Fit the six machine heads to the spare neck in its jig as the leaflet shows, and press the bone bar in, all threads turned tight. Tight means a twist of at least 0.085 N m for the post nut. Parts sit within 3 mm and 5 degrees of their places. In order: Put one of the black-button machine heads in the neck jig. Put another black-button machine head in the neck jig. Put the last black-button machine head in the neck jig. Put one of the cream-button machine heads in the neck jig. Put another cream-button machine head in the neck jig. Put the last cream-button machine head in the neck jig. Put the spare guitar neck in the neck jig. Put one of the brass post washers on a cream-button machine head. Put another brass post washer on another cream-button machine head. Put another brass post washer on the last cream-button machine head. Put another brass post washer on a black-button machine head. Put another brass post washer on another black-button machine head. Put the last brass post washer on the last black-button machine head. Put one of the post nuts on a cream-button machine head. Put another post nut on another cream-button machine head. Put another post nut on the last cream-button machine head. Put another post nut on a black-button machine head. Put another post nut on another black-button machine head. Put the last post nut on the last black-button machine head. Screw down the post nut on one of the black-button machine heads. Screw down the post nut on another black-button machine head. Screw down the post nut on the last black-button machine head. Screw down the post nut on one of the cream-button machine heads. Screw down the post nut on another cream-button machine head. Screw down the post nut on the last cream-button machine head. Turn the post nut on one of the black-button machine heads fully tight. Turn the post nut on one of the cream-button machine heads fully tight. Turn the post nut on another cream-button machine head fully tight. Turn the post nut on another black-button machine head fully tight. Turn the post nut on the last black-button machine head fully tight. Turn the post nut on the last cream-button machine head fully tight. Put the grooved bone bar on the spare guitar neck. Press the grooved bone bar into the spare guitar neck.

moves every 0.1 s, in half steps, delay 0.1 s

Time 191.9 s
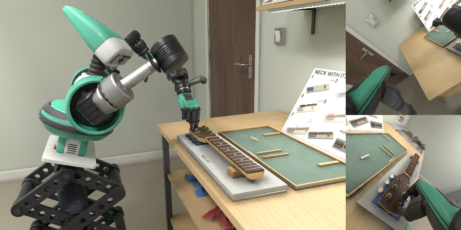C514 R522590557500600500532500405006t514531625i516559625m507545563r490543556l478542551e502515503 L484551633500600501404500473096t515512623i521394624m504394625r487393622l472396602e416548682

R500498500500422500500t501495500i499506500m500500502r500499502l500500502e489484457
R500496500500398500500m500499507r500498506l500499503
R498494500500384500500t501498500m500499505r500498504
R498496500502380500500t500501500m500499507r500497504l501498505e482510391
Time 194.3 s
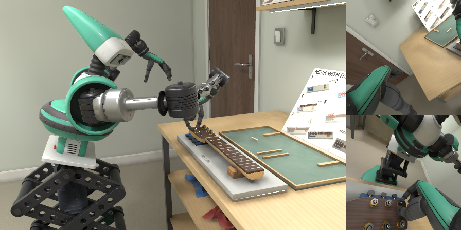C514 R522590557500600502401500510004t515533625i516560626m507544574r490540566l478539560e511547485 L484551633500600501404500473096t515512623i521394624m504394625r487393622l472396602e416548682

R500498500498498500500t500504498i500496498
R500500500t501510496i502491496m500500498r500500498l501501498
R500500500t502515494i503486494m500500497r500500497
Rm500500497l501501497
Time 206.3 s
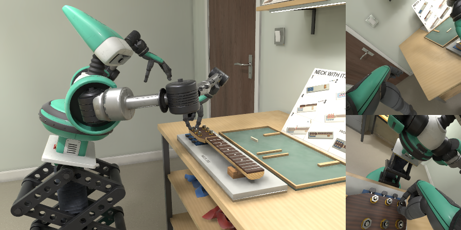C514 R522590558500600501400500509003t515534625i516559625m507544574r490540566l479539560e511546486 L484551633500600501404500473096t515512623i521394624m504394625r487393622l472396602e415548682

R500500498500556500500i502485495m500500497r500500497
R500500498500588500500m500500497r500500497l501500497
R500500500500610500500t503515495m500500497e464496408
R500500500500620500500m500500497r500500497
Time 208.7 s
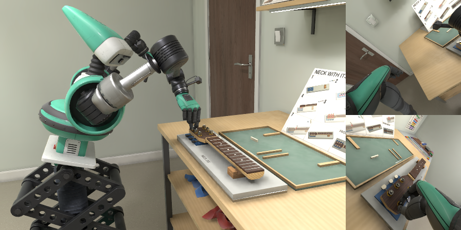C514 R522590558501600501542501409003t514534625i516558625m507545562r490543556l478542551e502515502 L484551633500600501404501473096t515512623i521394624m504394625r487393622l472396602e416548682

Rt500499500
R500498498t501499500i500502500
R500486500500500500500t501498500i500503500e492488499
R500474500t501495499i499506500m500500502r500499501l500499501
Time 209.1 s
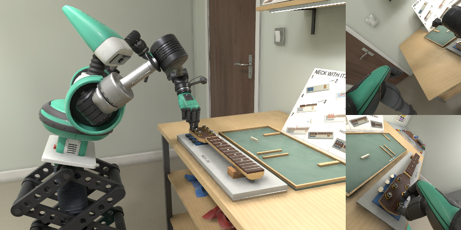C514 R522590557500600501532501405006t513531625i516559625m507545562r490543556l478541551e502514504 L484551633500600501404500473096t515512623i521394624m504394625r487393622l472396602e415548682

R500472500500492500500t501495499r500497503l501498503
R498480498500482500500t501497499i499504500m499498507r500498506l501498505
R500490496500462500500t501500500m499498508r500499504
R500496496500440500500i500501500r500500503
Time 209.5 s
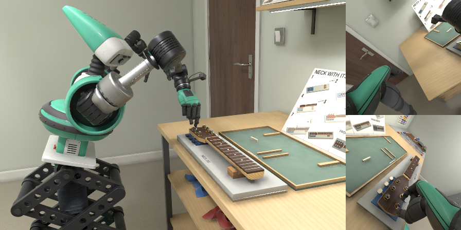C514 R522586557500600501537501407013t514527624i515565625m507545565r490540559l479539554e500512502 L484551633500600501404500473096t515512623i521394624m504394625r487393622l472396602e416548682

R501498494500416500500m500501504r500500502l500500502e490494439
R501500492500398500500m500500502r500500502
R501500490500386500500m500500502r500500502l500500502
R501500490500380500500m500500502r500500502l500500502e488546371
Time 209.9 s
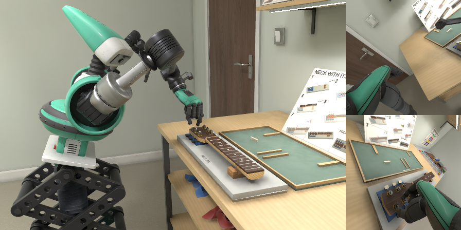C514 R523585556500600501579501439012t515527624i515566625m506544572r490540563l479539557e498511491 L484551633500600501404500473096t515512623i521394624m504394625r487393622l472396602e416548682

R501498492502376500500r500500502
R501500492502378500500r500500502
R501500490502382500500e457570382
R501500490500386500500
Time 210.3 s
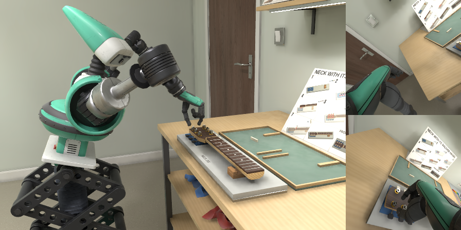C514 R523585554500600500598500518012t515528624i515566625m506543574r490540565l478539559e494522465 L484551632500600501404500473096t515512623i521394624m504394625r487393622l472396602e416548682

R501498492502392500500
R503500494502398502500
R505500493502400502500
R505498493502402502500
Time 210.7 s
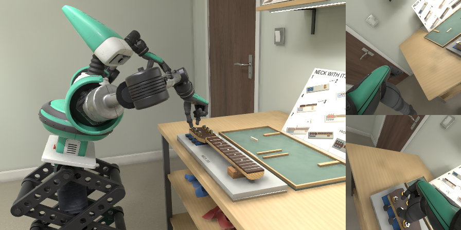C514 R523585552500600499553500585012t515528624i515566625m506543574r490540566l478539559e488536450 L484551632500600501404500473096t515512623i521394624m504394625r487393622l472396602e415548682

R503498494502402502500e525544509
R503500494500394502500 Le498498500
R503502492500384504500
R503496494500378504500
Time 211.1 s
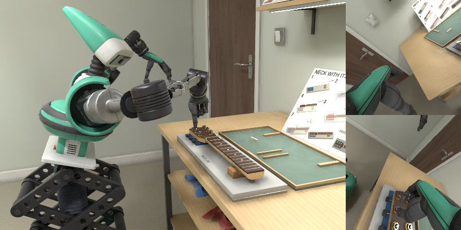C514 R524586551501600499495501600012t515528624i515566625m506543574r490540566l478539559e492541452 L484551632500600501404500473096t515512623i521394624m504394625r487393622l472396602e416548683

R499500492500376504500
R499500494500382502500
R501500494500392502500e547502583
R500500496498412502500
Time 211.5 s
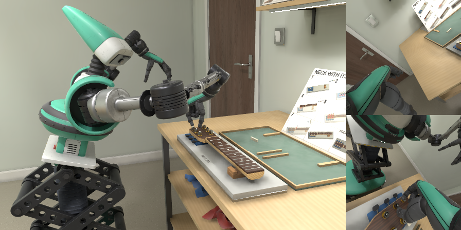C514 R525585549501600501423500563012t515528624i515566625m506543574r490540566l478539559e503543466 L484551633500600501404500473096t515512623i521394624m504394625r487393622l472396602e415548682

R500498496496432502500e524486560
R500498498496456502500
R500500498498476500500
hold
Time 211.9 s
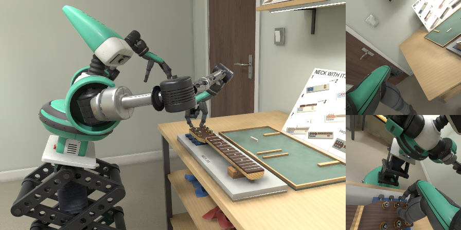C514 R525585548500600501401500517012t515528624i515566625m506543574r490540566l478539559e508542478 L484551633500600501404500473096t515512623i521394624m504394625r487393622l472396602e415547682

hold
hold
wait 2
R500502500500498500500
R500508500500496500500
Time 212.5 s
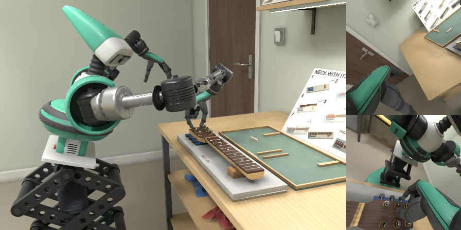C514 R525585548500600501401500515012t515528624i515566625m506543574r490540566l478539559e508542478 L484551633500600501404500473096t515512623i521394624m504394625r487393622l472396602e415547682

R500516500500494500500
R498520500500492500500t500503500i500497500
R498518500500492500500t500505500i500495500
R500514500500494500500i500495500
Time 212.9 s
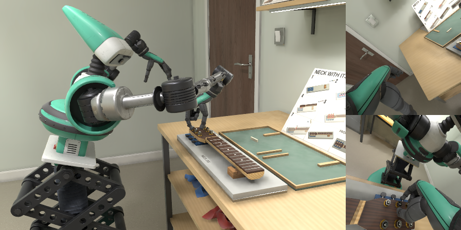C514 R525589548500600501401500510010t515529624i515565626m506543574r490540566l478539559e509544479 L484551633500600501404500473096t515512623i521394624m504394625r487393622l472396602e415547682

Rt500504500i500495500
Rt500504500i501495500
Rt500504500i501494500
Rt500502499i500497499
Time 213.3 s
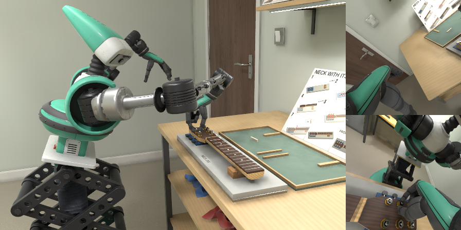C514 R525590548500600501400500508004t515533624i515560626m506544574r490540566l478539559e509544479 L484551633500600501404500473096t515512623i521394624m504394625r487393622l472396602e415547682

Rt501507498i501492497m500500498r500500499l501500499
Rt501513496i502487495m500500497r500500497l501500497
Rt501514495i502486495m500500497
R498500500500514500500t501515495i502486495m500500497r500500497e495492489
R498500500500542500500m500500497r500500497l500500498
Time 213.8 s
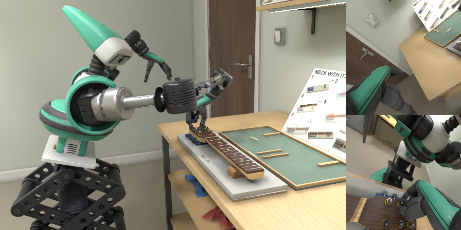C514 R525590548500600501400500509002t515534624i516558625m506544572r490540563l479539557e509544479 L484551633500600501404500473096t515512623i521394624m504394625r487393622l472396602e415547682

R500498498500574500500m500500497l501501498
R500498498500600500500m500500497r500500497l501501498e464504420
R500498500502614500500t503514496m500500497r500500497l500501498
R500498500502620500500e440494407
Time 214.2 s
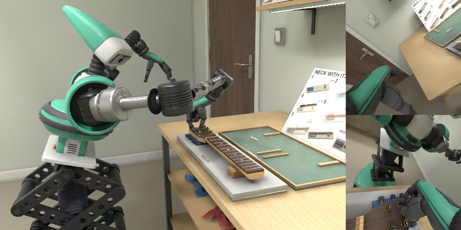C514 R525590548500600500414500551002t513535624i516558625m506544568r490540560l479540554e505544470 L484551633500600501404500473096t515512623i521394624m504394625r487393622l472396602e415547682

R502498500502622500500m500500497r500501498l500500498
R502498500502624500500
R500500500502618500500
R500498500502610498500t503514495m500501498r499501499l500501499e456492457
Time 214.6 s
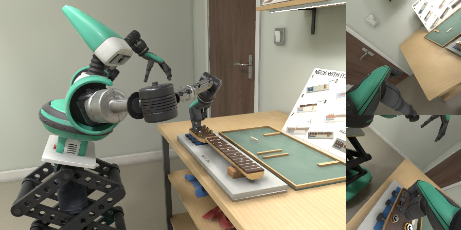C514 R525590548499600500490500600002t514534624i516558625m507544565r491541558l479540552e490543450 L484551632500600501404500473096t515512623i521394624m504394625r487393622l472396602e415547682

R500498500500604498500
R500498500500602498500
R500500500502602500500r500501499e501478508
R500498500500604500500
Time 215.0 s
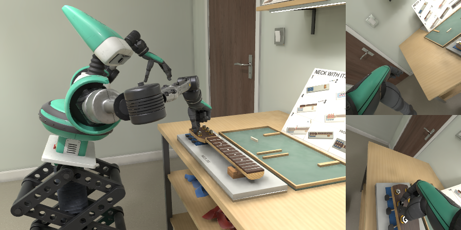C514 R525590548500600500551500586002t515534624i516558625m507545563r490541557l478541551e486541447 L484551632500600501404500473096t515512623i521394624m504394625r487393622l472396602e415547682

R500498500500608500500
R500498500498614498500e554452574
R500498500498618498500e559440597
R502498500498622498500
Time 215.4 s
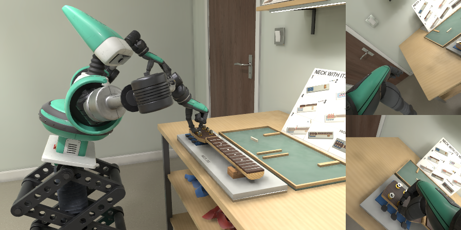C514 R525590548500600502598500520002t514534624i516558625m507545563r490542556l478541551e495531460 L484551632500600501404500473096t515512623i521394624m504394625r487393622l472396602e415547682

R502498500498624500500e553456620
R500500500498624500500e542462624
R498500498496622500500e517440619
R498500498496612500500e499436603
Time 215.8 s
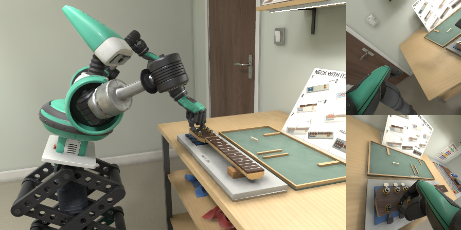C514 R525590548501600502580501440002t514534624i516558625m507545563r490542556l478541551e503522482 L484551632500600501404500473096t515512623i521394624m504394625r487393622l472396602e415547682

R500498498496596502500e494454581
R500498498498568502500t502508498i501493498
R500498498498536502500t499500500i500499500
R498498498498514502500t500499500i500501500
